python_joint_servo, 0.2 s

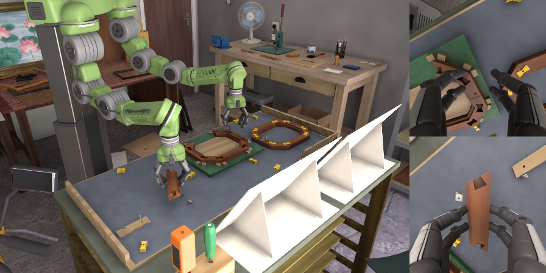R joints 33 -5 77 35 130 134 -102, 471 -448 971, 0 -1 -100, -94 -34 0, 34, tips 18 -24 146, 18 26 146, -18 26 146, -18 -25 146. L joints -14 33 31 39 135 128 -7, 631 58 958, 0 -1 -100, 91 42 0, 47, tips 18 31 146, 18 -31 146, -18 -31 146, -18 31 146. Torso joints 775. Base. Camera 758 -1353 1633, -17 87 -46, 98 18 -2
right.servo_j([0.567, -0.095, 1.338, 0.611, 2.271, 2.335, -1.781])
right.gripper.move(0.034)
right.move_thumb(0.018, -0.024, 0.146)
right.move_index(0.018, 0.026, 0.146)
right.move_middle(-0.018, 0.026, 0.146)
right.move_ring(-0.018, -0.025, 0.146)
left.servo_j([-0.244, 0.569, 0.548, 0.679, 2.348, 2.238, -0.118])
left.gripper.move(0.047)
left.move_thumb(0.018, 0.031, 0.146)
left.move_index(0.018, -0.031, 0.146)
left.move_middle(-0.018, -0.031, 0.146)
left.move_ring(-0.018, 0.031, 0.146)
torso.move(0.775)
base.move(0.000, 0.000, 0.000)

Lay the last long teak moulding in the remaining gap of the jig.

right.servo_j([0.435, -0.232, 1.386, 0.736, 2.224, 2.411, -1.534])
right.gripper.move(0.020)
right.move_thumb(0.018, -0.012, 0.142)
right.move_index(0.018, 0.007, 0.140)
right.move_middle(-0.018, 0.007, 0.140)
right.move_ring(-0.018, -0.007, 0.140)
left.servo_j([-0.154, 0.451, 0.705, 0.647, 2.331, 2.259, -0.717])
left.move_index(0.018, -0.032, 0.147)
